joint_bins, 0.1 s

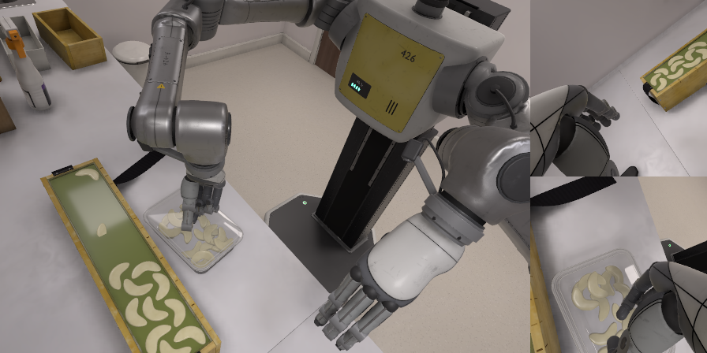R joints 93 29 -85 66 -79 85 15, 668 18 67, 43 35 -83, -65 -52 -56, 12, tips 16 29 122, 18 68 123, 7 47 80, -11 43 71. L joints 47 64 -18 128 62 -102 55, 594 318 208, 0 0 -100, -100 0 0, 104, tips 9 10 133, 25 -112 135, 7 -113 135, -11 -113 131. Torso joints 692. Camera 856 343 632, -51 -45 -74, -76 63 14

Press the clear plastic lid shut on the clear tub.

132 130 130 130 130 132 128 84 128 125 128 128 132 127 128 128 128 128 128 128 128 128 128 129 128 128 129 255 128 128 128 128 128 128 128 128 128 128 128 128 128
